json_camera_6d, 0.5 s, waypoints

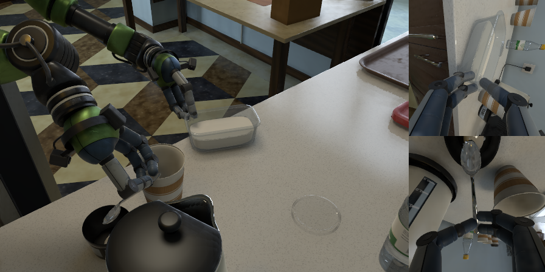R -80 69 550, 60 64 48, -8 -55 83, 0, tips 0 -8 129, 12 8 131, -12 8 130. L -33 -55 828, 48 85 -21, 29 -38 -88, 4, tips 0 13 145, 12 -12 146, -12 -5 145. Camera 534, -2 -78 -63
{"right": {"position": [-0.080, 0.069, 0.550], "rotation": [-0.795, 0.538, 0.279, -0.077, -0.546, 0.834], "gripper": 0.000, "thumb": [0.000, -0.008, 0.129], "index": [0.012, 0.008, 0.131], "middle": [-0.012, 0.008, 0.130]}, "left": {"position": [-0.033, -0.055, 0.828], "rotation": [0.828, -0.363, 0.428, 0.290, -0.376, -0.880], "gripper": 0.004, "thumb": [0.000, 0.013, 0.145], "index": [0.012, -0.012, 0.146], "middle": [-0.012, -0.005, 0.145]}}

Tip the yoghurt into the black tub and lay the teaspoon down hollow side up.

{"right": {"position": [-0.070, 0.065, 0.560], "rotation": [-0.936, 0.351, -0.025, -0.243, -0.592, 0.768], "gripper": 0.000, "thumb": [0.000, -0.004, 0.126], "index": [0.012, 0.004, 0.129], "middle": [-0.012, 0.005, 0.129]}, "left": {"position": [-0.033, -0.054, 0.828], "rotation": [0.828, -0.362, 0.427, 0.290, -0.375, -0.880], "gripper": 0.000, "thumb": [0.000, 0.007, 0.144], "index": [0.012, -0.009, 0.145], "middle": [-0.012, -0.004, 0.145]}}
